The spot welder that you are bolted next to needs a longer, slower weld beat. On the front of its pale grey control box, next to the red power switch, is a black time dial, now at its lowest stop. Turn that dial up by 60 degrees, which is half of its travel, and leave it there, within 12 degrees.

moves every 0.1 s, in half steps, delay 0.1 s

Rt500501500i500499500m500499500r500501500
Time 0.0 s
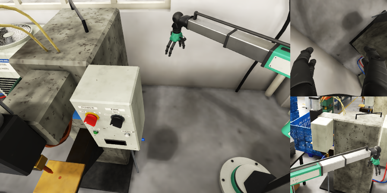C549 R545691529500600500421500439126t518426647i518574647m482574647r482426647e561629510

R498500489502500499500t500509500i500491500m500491500r500509500
R497500475504498499500t500512500i500488500m500488500r500512500
R495500457508496497500t500511500i500489500m500489500r500511500
R494498441509496496500t500508499i500490499m500490499r500510499
R488498423514496495500t500506500i500489500m500489500r500511500
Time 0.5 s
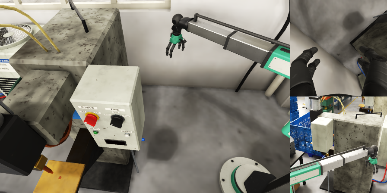C549 R544690522502600504422504437106t518439647i518561647m482561647r482439647e561629503

R487496410517494496500t500505500i500489500m500489500r500511500
R485496404517492496500t500506500i500488500m500488500r500512500
R485494401518494495500t500507500i500489500m500489500r500511500
R485492401517494493500t500508500i500489500m500489500r500511500
R484492399517492493500t500508500i500490500m500490500r500510500
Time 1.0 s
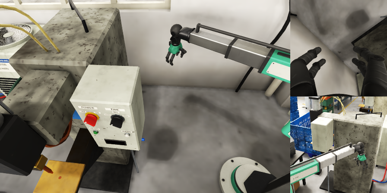C549 R540689497506598521426518435079t518449647i518544647m482544647r482456647e557629472

R483490400517492496500t500509500i500495500m500495500r500505500
R484490399517492496500t500509500i500496500m500496500r500504500
R484488399515492494500t500509500
R484488399515492494500t500504499i500490498m500490498r500510498
R484486399517492496500t500516497i500473493m500473493r500527493
